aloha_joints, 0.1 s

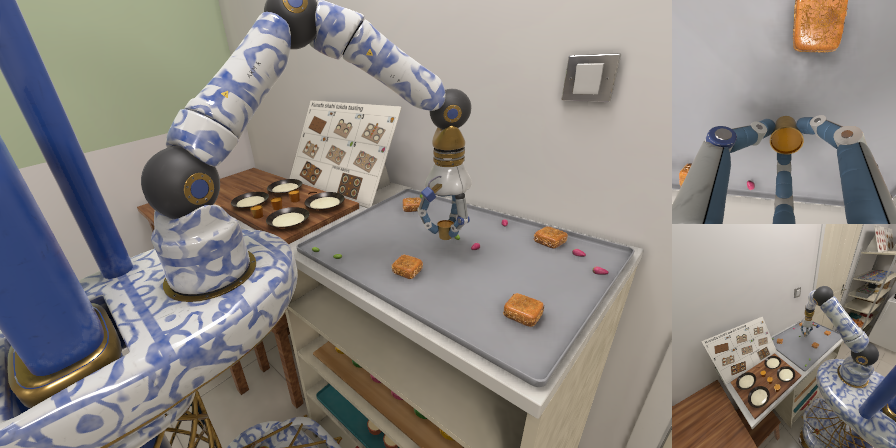R joints -9 47 -42 97 39 51 -120, 521 -174 65, 1 0 -100, 34 94 0, 28, tips 0 -20 146, 21 13 146, -18 11 146. Torso joints 585. Base. Camera -90 -569 460, 54 70 -46, 75 -65 -11
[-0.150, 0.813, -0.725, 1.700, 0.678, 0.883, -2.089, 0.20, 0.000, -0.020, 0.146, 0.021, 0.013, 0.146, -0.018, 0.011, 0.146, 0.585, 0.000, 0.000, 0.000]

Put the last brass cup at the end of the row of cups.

[-0.297, 0.753, -0.744, 1.761, 0.645, 0.882, -1.963, 0.09, 0.000, -0.015, 0.145, 0.015, 0.009, 0.144, -0.013, 0.007, 0.144, 0.586, 0.000, 0.000, 0.000]
